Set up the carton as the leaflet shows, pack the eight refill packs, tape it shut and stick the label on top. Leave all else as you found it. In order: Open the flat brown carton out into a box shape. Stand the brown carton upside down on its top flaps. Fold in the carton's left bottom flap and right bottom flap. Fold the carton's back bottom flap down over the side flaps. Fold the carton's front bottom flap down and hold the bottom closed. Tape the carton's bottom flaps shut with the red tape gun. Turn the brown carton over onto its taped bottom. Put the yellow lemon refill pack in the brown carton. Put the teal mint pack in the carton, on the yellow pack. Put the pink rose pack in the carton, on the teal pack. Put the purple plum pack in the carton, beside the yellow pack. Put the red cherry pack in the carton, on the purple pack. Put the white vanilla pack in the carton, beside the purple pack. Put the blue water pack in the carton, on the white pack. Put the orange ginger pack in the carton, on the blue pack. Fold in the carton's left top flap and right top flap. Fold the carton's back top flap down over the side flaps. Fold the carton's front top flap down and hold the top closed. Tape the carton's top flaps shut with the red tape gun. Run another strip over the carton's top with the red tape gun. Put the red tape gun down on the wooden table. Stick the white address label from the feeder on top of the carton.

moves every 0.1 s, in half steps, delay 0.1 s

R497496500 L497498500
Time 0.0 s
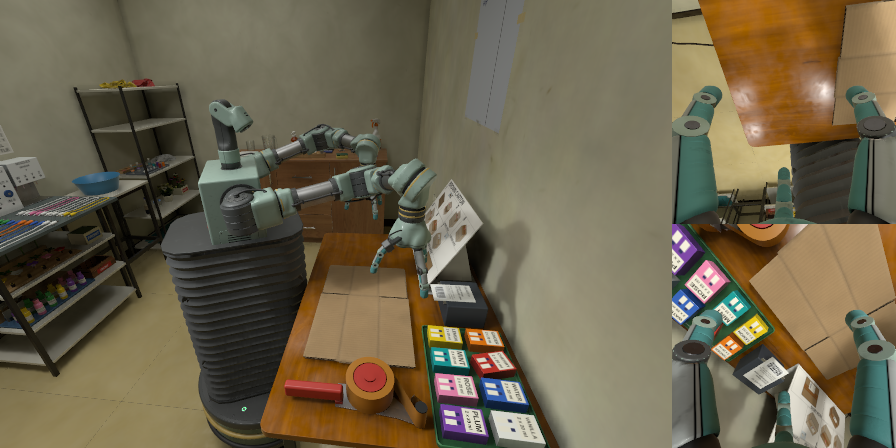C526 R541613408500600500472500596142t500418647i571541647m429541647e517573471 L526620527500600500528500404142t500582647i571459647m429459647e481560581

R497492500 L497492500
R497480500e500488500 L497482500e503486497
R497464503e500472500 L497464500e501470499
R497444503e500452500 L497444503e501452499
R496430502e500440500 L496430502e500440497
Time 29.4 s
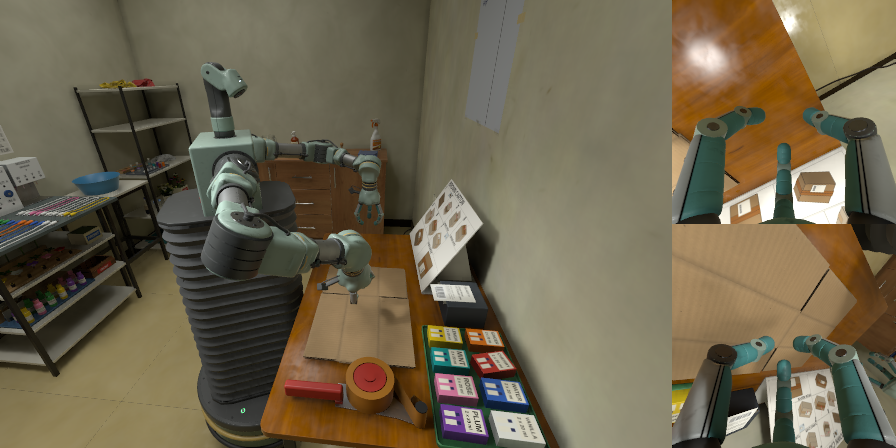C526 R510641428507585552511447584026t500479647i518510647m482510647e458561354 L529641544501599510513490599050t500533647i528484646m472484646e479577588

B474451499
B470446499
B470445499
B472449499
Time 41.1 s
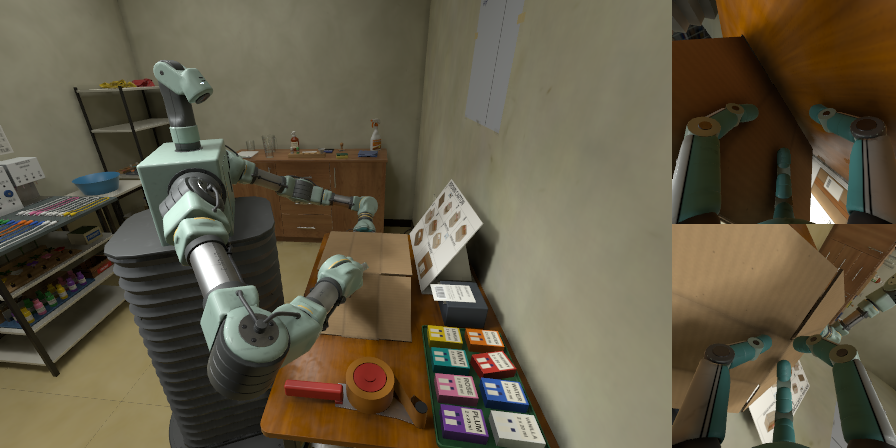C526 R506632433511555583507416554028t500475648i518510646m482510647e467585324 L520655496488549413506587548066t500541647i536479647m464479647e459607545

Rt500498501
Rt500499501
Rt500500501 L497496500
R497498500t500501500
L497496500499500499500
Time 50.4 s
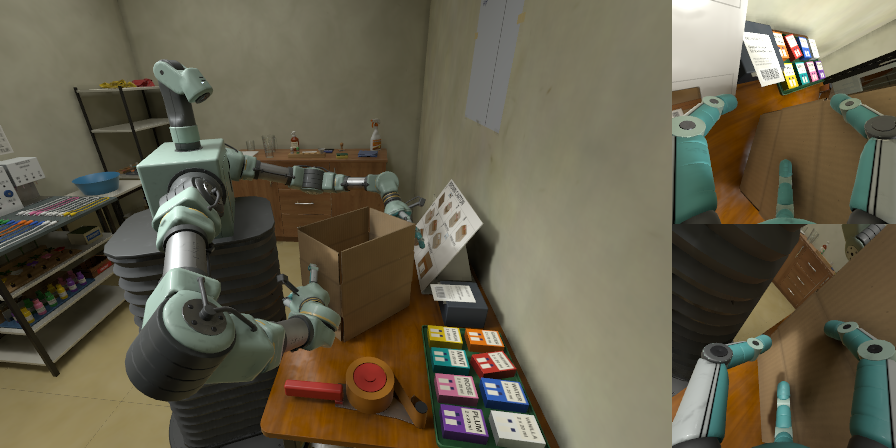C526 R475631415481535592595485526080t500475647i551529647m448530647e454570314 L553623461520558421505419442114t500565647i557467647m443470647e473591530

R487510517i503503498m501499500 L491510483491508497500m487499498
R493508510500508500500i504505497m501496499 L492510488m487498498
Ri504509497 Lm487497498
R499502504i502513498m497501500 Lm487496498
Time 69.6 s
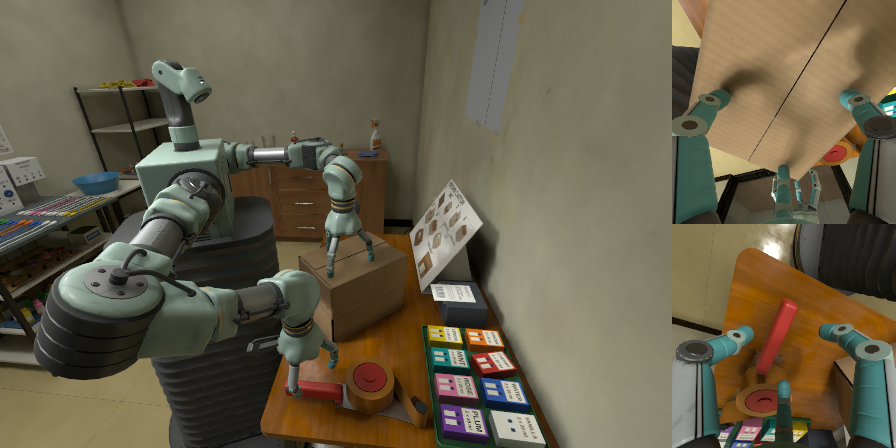C526 R479646365500599512523488597088t500458647i545526647m447531647e439555310 L502615429499600501600500506134t500575647i564463647m435461647e482559496

Lm502504501
hold
Li499497500
hold
hold
Lt500499500i500496500
Lm502504501
hold
Lt500498500
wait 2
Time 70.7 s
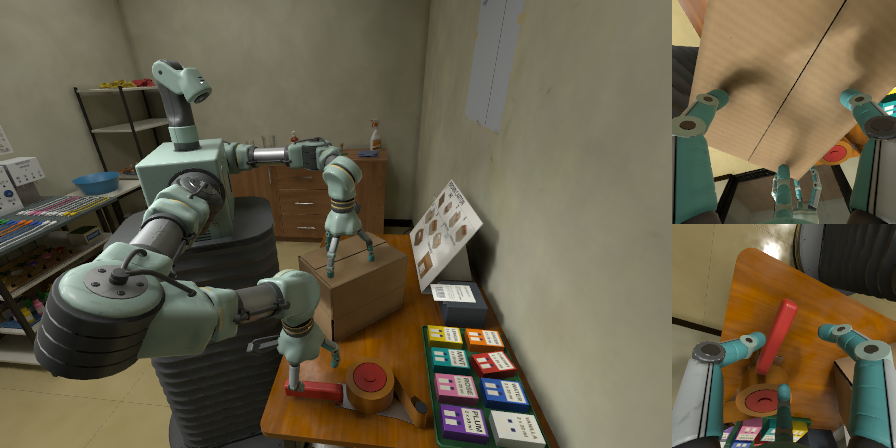C526 R479646365500599512523488597083t500468647i544526647m444532647e439555310 L502616429499600500600501506135t500576646i565462647m435462647e482559497

R500508500500498500500 Lm502505501
R501522499 Lt500498501i500497500
R500542497501496501500 Lm501505501
R500558497
R500564494 Li499498500
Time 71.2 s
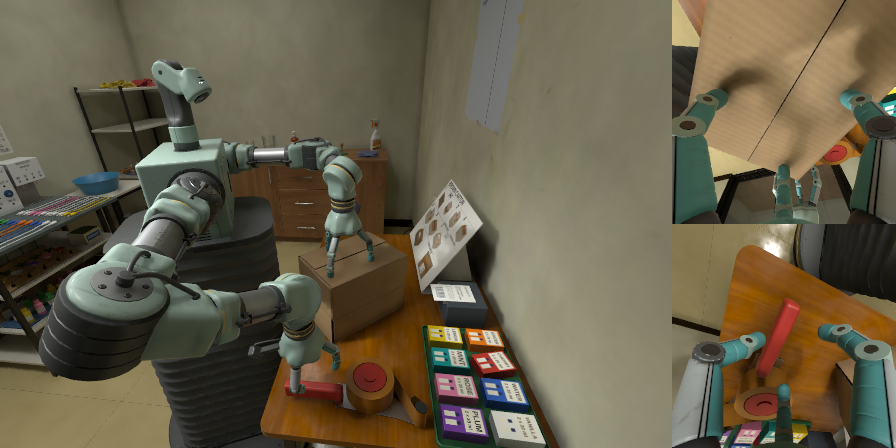C526 R479650364499599513522488597083t500468647i544526647m444532647e442557310 L502616429499600500600501506135t500576646i565462647m435462647e482559497

R498560493 Lt500498501
R498546490
R497530489
R497516492
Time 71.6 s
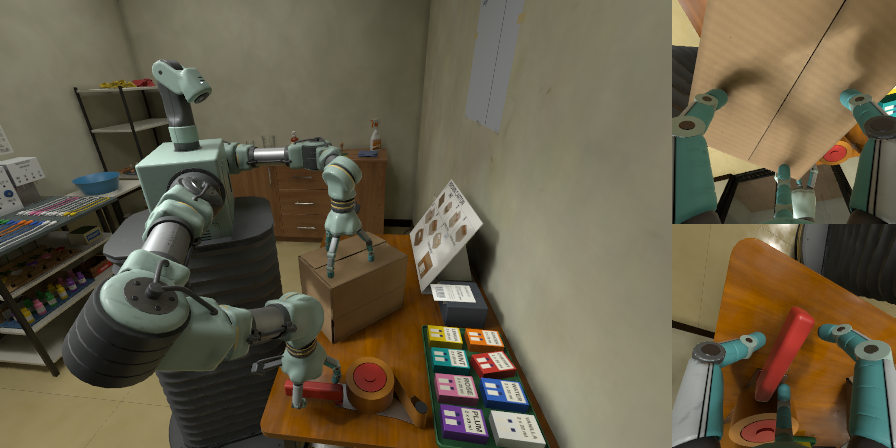C526 R479658363499599513522488597083t500468647i544526647m444532647e444559311 L502616429500600501600500506135t500576646i566462646m435463647e482559497

R497506494
Li499499500
hold
Lm501503501
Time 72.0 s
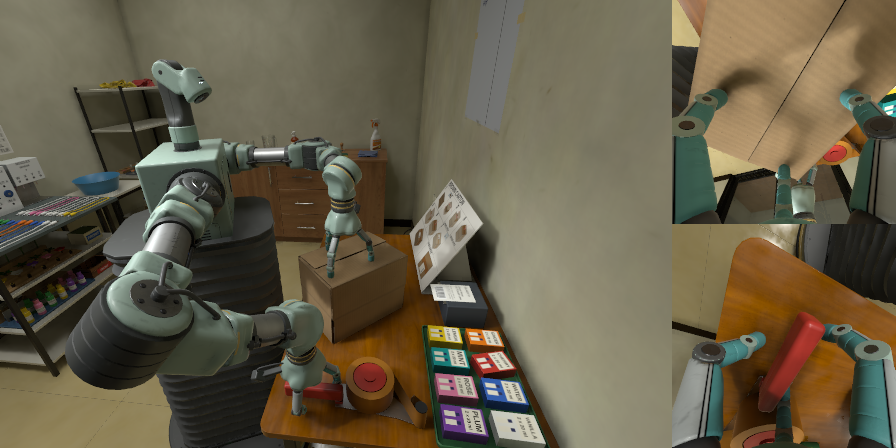C526 R479661362499599513522488597083t500468647i544526647m444532647e445560311 L502615429500600501600500506135t500576647i566462646m435463647e482559497

Li499499501
Rt500513500i498499500m501499500
Rt500514500
Rt500523492 Lt500498501m501503500
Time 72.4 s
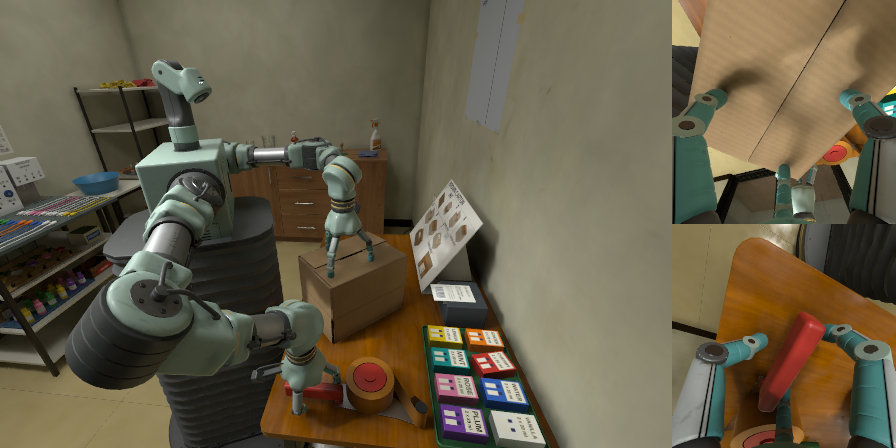C526 R479661362499599513522488597078t500474647i543525647m444532647e445560311 L502615429499600501600501506135t500576647i566462646m435463647e482559497

Rt500527484m501500500 Li498500501
Rt500525484
Rt500521484m501499500
Rt500520484i499496500m501495500 Lm501502501
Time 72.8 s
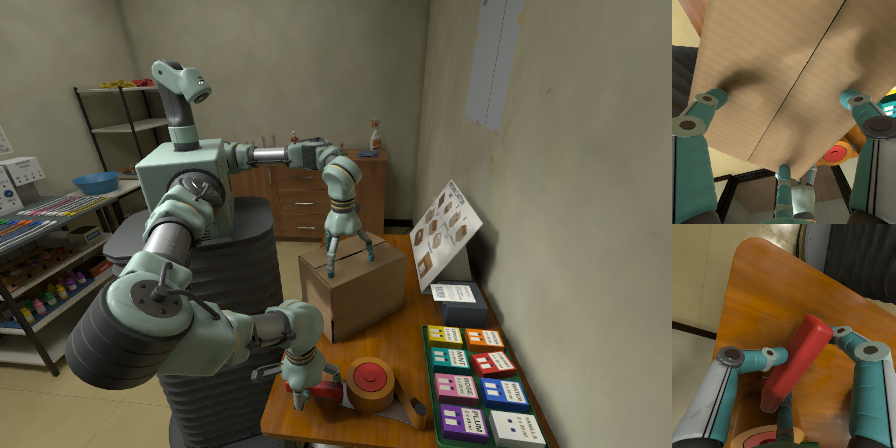C526 R479661362499599513521488597063t500498637i543528647m444535646e445560311 L502615429500600501600500507135t500575647i566462647m435463646e482559496

Rt500519482i499490499m502491500
Rt500519481i499484499m503487500
Rt500519481i496482499m503483501
Ri493481499m505482502 Lm500501501
hold
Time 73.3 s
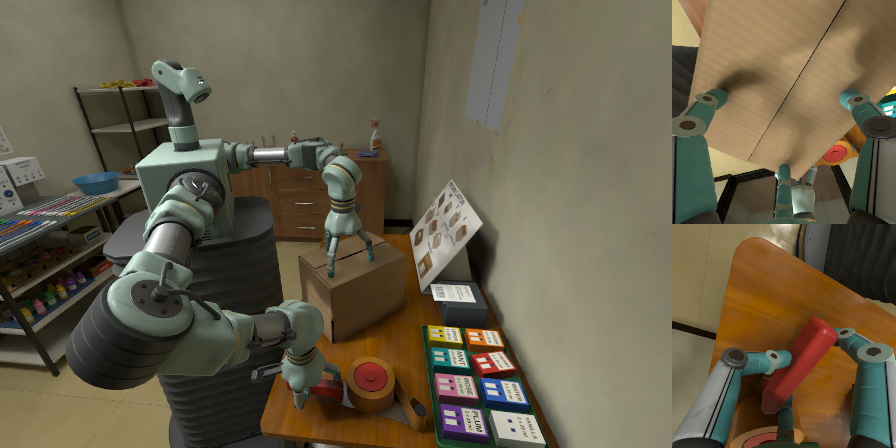C526 R479661362499599513521488597063t500501635i542531646m445535645e445560311 L502615429500600501600500507135t500575647i566462647m435463647e482559497

Lt500498500
Li497501500
Li497501501m500501500
R499486499504500504500
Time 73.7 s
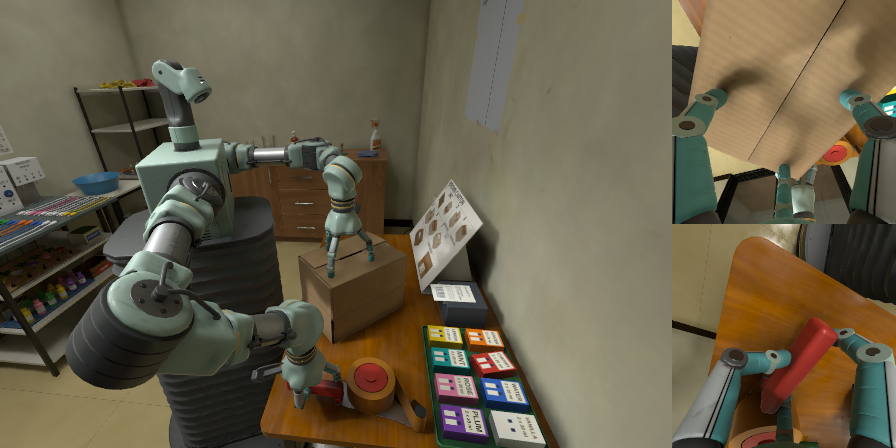C526 R479661362499599513521488597062t500501636i542531646m444534646e445560311 L502615429499600500600501506135t500575646i566461646m435463647e482559497

R500470497515500511500
R501446493528500517500 Li496502501
R504426493539502525500 Lm500501500
R508410491549504529500 Lm500501500
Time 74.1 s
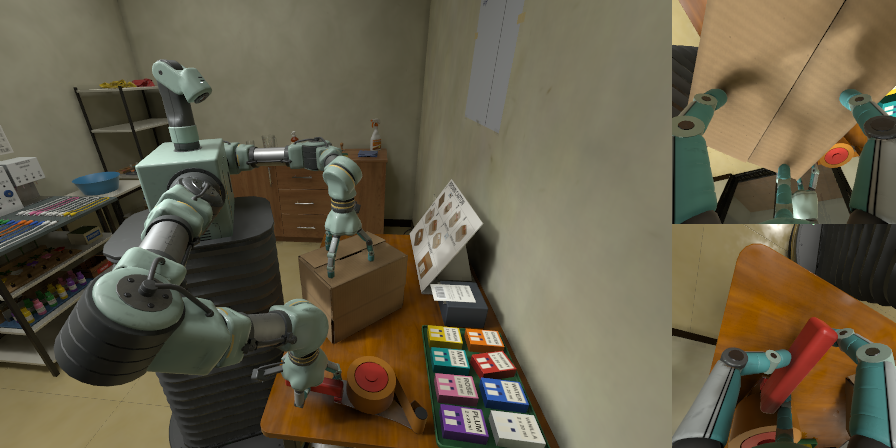C526 R479656361493598520522482596062t500501636i542531646m444533646e443558310 L502615429499600501600501507135t500575646i566461646m435463647e482559497

R511406494555504532500 Li496502502m499500500
R515406495558508532500
R518410498558510532500 Lt500498501
R521412498556512533500i502487500m502499501 Li495503502
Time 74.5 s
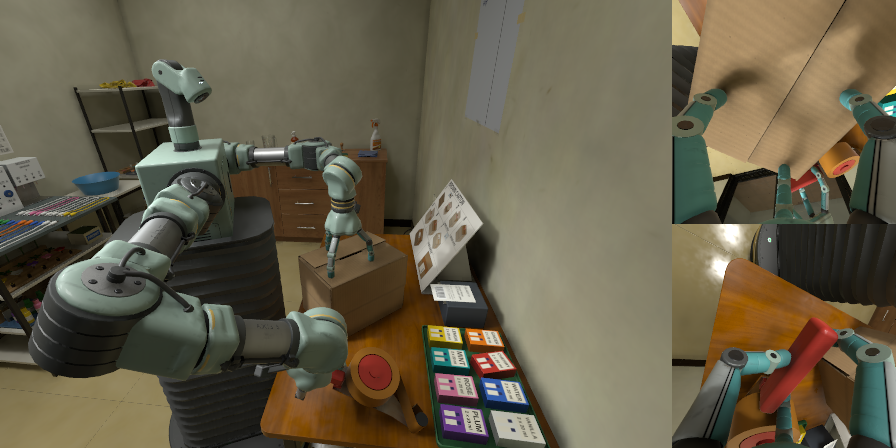C526 R481642360478586546530461587062t500501636i541531646m444532646e439554310 L502615429499600501600501507135t500575646i566461646m435463647e482559497

R524418498555514532500i500485500m503498501
R527422498555518532500i498483500m504497501
R530428497552522529500i495481500m504492501 Li495503502m499499500
R531430496551524531500i492480499m505488501
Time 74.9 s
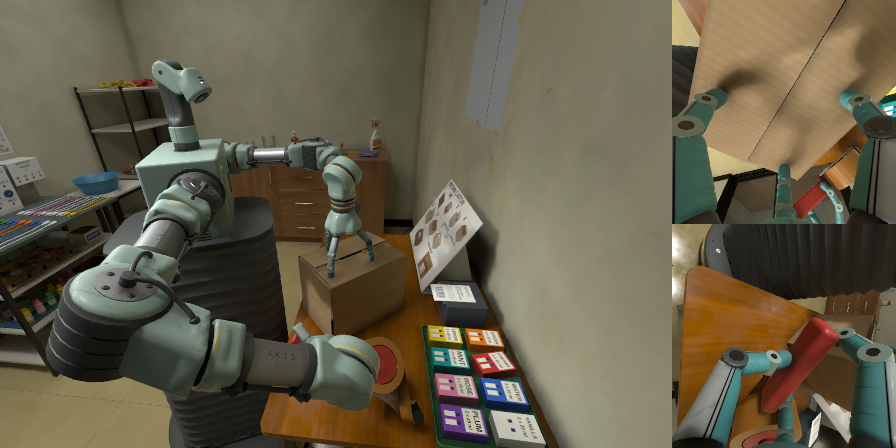C526 R485628360469560573548443567064t500501635i542532646m444536646e442557310 L502615429499600501600500507135t500575647i566462646m435463647e482559497

R534434496548526531500m505484501
R535434497544528530500
R535434500539528528500 Li494504503
R531428504532526524500i502489500m502500501
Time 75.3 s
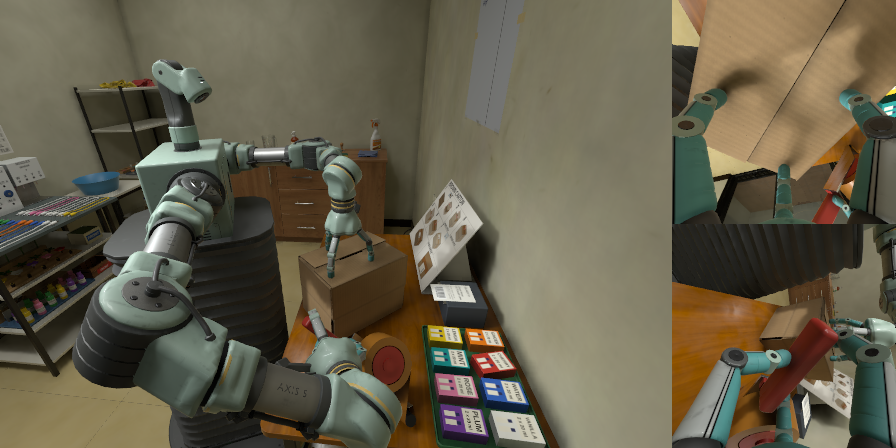C526 R490619360472538588564440547062t500501636i541532646m444531646e446559311 L502615429499600501600500507135t500575647i566462646m435463647e482559497

R527418512523520519500i502485500m503501501 Lm499499499
R528406531515512511500i499484500m504501501
R530394555i496482499m505496501
R539394585i493480499m506491501 Li493504502
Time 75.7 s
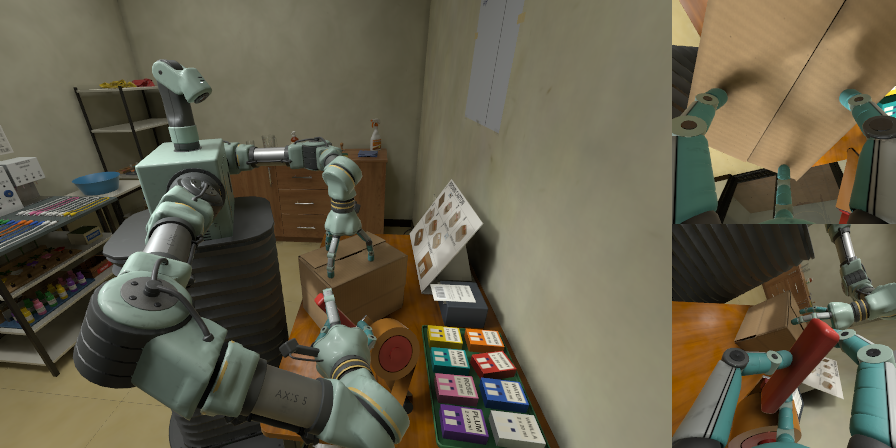C526 R495606362478523595576443532065t500502635i542533646m444536646e446559311 L502615429500600501600500507135t500575647i566462647m435462646e482559497

R545402607i491479499m507487502
R554424627
R562448639501502496500
R569468649503502497500 Lm500499500
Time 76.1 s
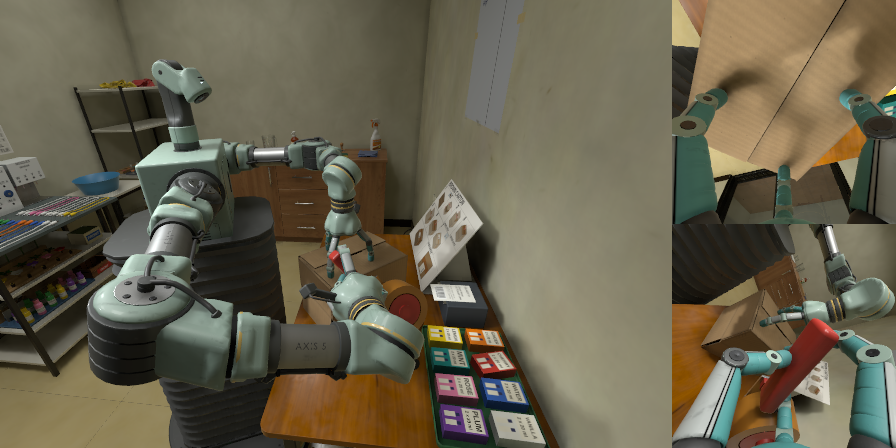C526 R502592379477523595576443532063t500501635i540533646m444533646e447559312 L502615429500600501600500507136t500575647i566462647m434462646e482559497

R574480653503502500500
R583482651503498506500e615554558 Li493505502
R593478644505496510500e630554577 Lm500499501
R606474636506494517500e644544598 Li492505502
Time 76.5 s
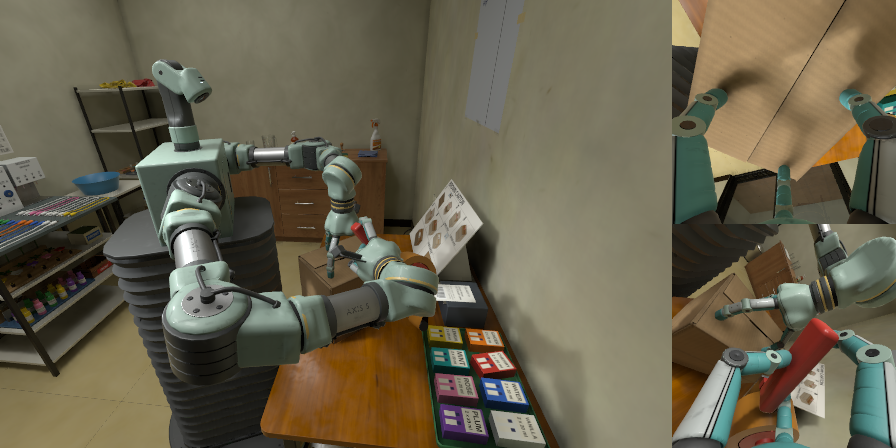C526 R516588405476521595578445532062t500501635i540533646m444533647e467569320 L502615429500600501600500507136t500575647i566462646m434462646e482559497

R612470632508492521500
R608464628508490524500 Lt500499500
R598454627508490527500
R573438627508488527500
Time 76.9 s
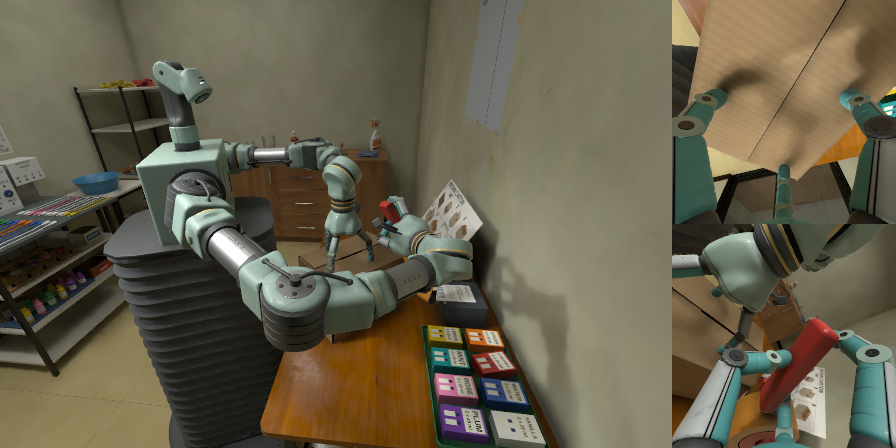C526 R532584422469514594582454533062t500501635i540533646m444533647e484574333 L502615429500600501600500507136t500575647i566461646m434462647e482559497

R542420629508488529500i503488500m501499500 Li492506502
R515404631508486529500i502486500m501498500
R496394630507486531500i500484500m502496500 Lt500499501
R490408622505486530500i496482501m503491501 Li491506503
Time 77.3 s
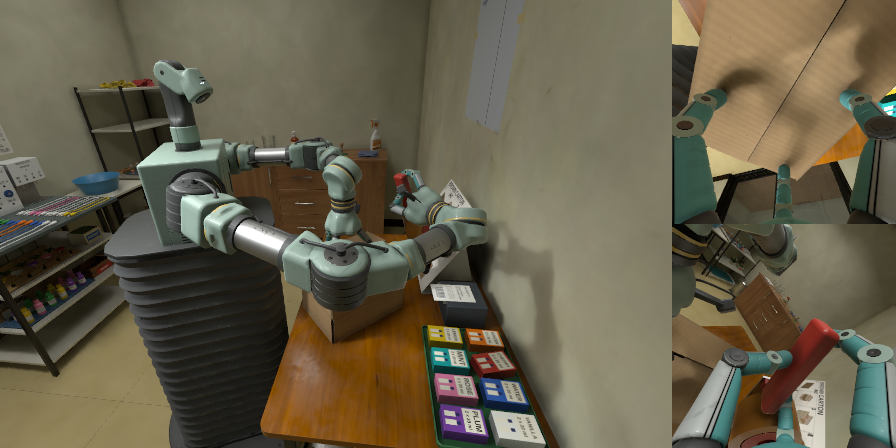C526 R539572442461504592586467538065t500502635i542533646m444536646e499573352 L502616429499600500600500507136t500575646i566462646m434462647e482559497

R489436609504486528500i493481500m504487501 Li491506503
R495476585502490524500i493480500m504483501 Li491506503
R498514558499494518500 Lm501499499
R498528531
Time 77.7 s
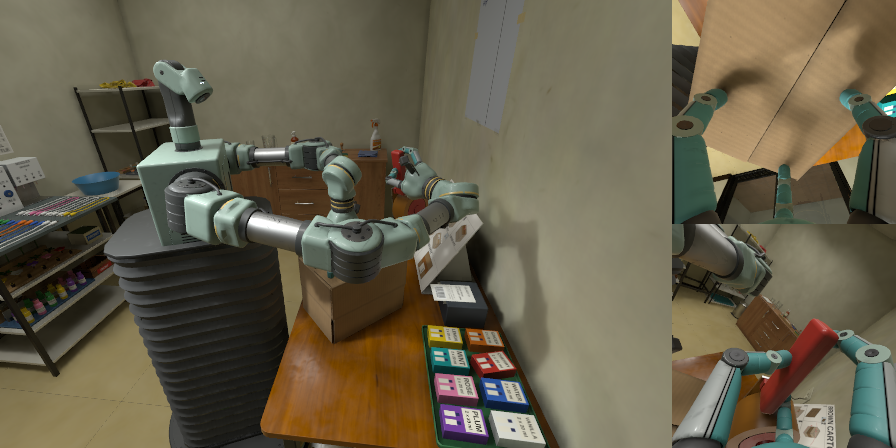C526 R538563460454495589588481545062t500501635i540533647m444532646e507572368 L502615429500600500600500507136t500576647i566462646m434462647e482559496

R498524514499500504500
hold
R497500503501500499500
Li490506504
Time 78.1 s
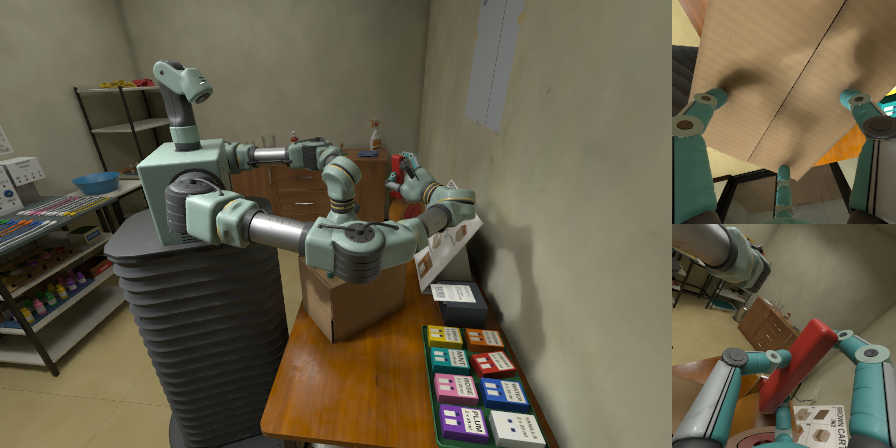C526 R538566461454495589588484545062t500501635i540533647m444531646e507573369 L502616429500600501600500507136t500576647i566462646m434462646e482559496

hold
R497498500 Lm501500501
R494500497500500500500 Lt500498500
R491506492499500501500 Lm502500501
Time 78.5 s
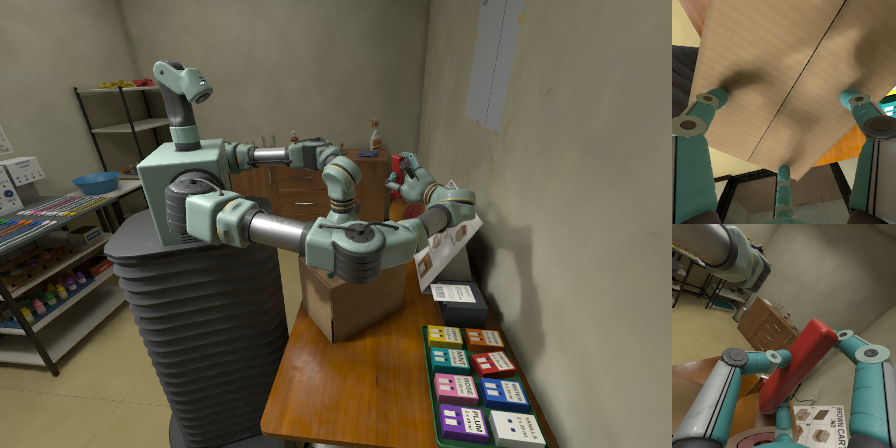C526 R538567461454494589588484545062t500501635i540533647m444531646e507574370 L502615429500600501600500507136t500576647i566462647m434462646e482558496

R490508488495500506500
R488508486493500510500
R488504489489500515500 Li490507503
R488500492487500520500 Lm502500501
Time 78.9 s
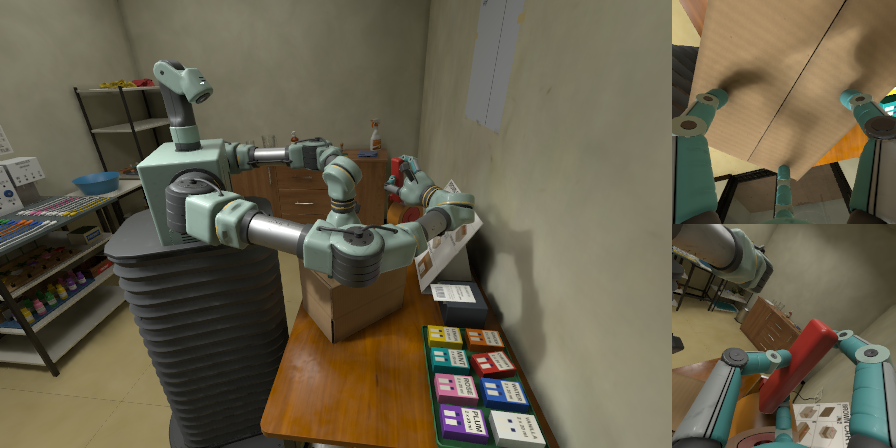C526 R537568459454495589589490545062t500501635i540533647m444531646e506574367 L502616429499600501600501507136t500576646i566462647m434462646e482559496

R491494495484500523500
R490492496483500525500i503486499m501498501
R490492496483500525500i502486498m500493502 Lt500497501
R490494496484500523500i501485498m499485503
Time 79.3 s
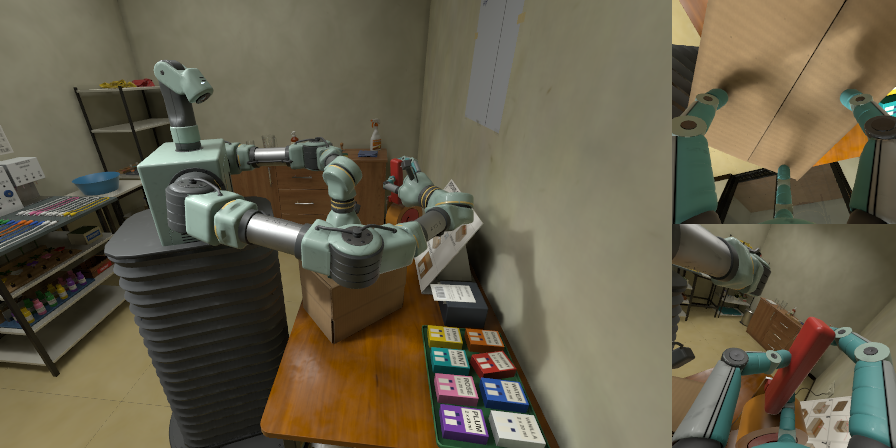C526 R536568459455497589589501545064t500502635i543529646m447541645e505573365 L502616429499600501600501507136t500576646i566462647m434462647e482559496

Ri498484498m503483503
Ri496482499m507481503
Ri494483500m509479503 Li489507502
Lt500497502m503500501
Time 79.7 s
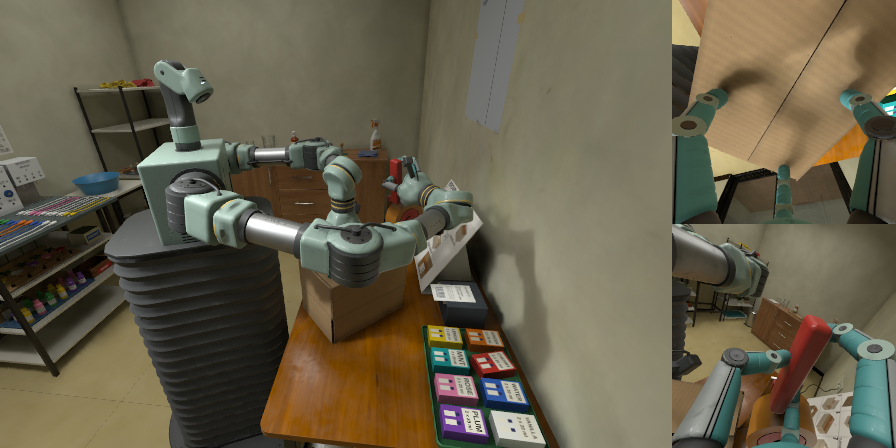C526 R536568458455498589589509545064t500501636i545524645m450546645e505572364 L502615429499600501600501507136t500576646i566462647m434462647e482559496

hold
hold
R494488500 Lt500497501
R496478502
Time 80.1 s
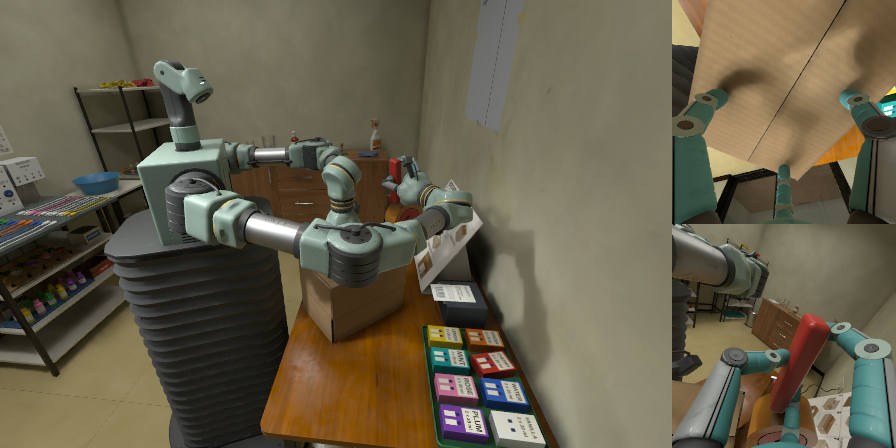C526 R536568458455498589589509545062t500500636i545523646m452545646e505572364 L502615429500600501600500507135t500576647i566462646m434462647e482559496

R494464500
R494450500496500507500 Lt500497500i489507503
R491444497499500504500
R488444495500500500500
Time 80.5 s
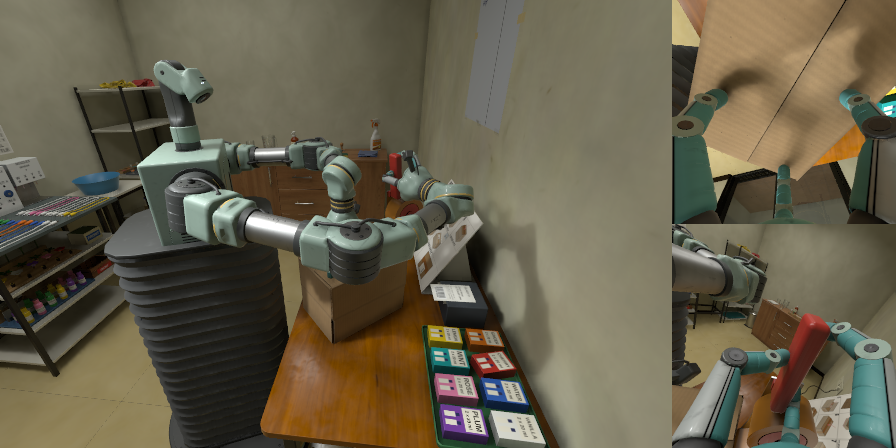C526 R536563458455498589589509545062t500500636i545523646m452546646e505570364 L502615429500600501600500507135t500575647i566462646m434462647e482559496

R480452489504500493500 Lm503501501
R471464484509500487500 Li489507504
R464476477512500481500
R459490476513500480500
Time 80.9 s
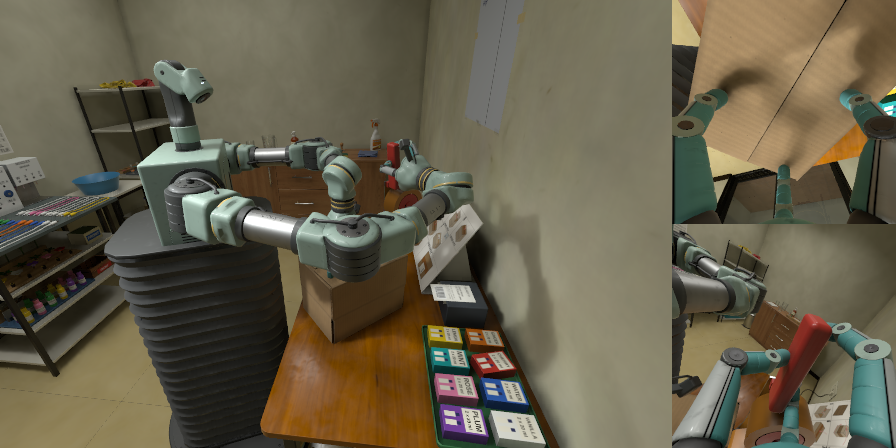C526 R533557456455497589589503545062t500500636i545524647m451543646e505567362 L502616429500600501600500507136t500576646i565462646m434462647e482559496

R458494475512500481500 Lt500497501m504501500
R459498476509500487500 L497508503i489507503
R461498477507500490500i496498500m494488500 L490502510
R464498477i494497499m494488499 L485492522m503501501
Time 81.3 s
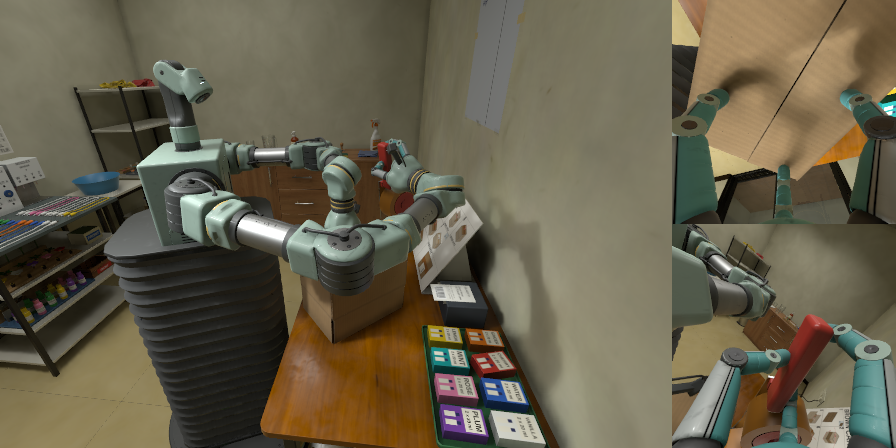C526 R527556452455496589589491545062t500500636i544526647m450541646e501569355 L502616429500600501600500507134t500576646i565463647m435462646e482559497

R462502479503500494500i492494499m495487499 L469486551
R464504480i493483499m498485500 L451482583i494504502m500500501e501508591
R464504480503500497500i491479499m501484502 L436484610t500501500i501500500m498499500
R464504480501500499500i490479499m503483503 L428492622t500502500i507495498
